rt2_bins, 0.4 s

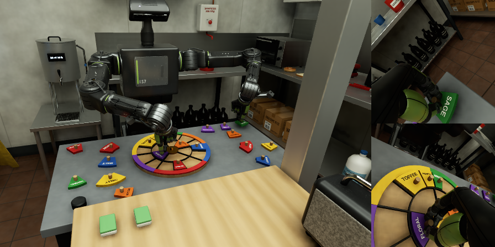R 474 -49 38, -4 2 -100, -91 42 4, 4, tips 15 35 124, 25 57 126, 6 53 125, -10 43 56, -22 42 51. L 311 405 39, -5 2 -100, 94 -34 -6, 3, tips 15 -36 124, 23 -54 126, 6 -55 126, -10 -41 58, -21 -40 53. Base. Camera 1225 -246 522, -84 32 -43, 34 94 3

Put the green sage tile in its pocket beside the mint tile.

0 128 127 136 128 128 128 175 128 119 128 128 138 127 128 140 128 128 128 131 128 128 130 132 96 155 129 128 182 255 128 128 128 128 128 128 128 128 128 128 128 128 128 127 127 128 128 128
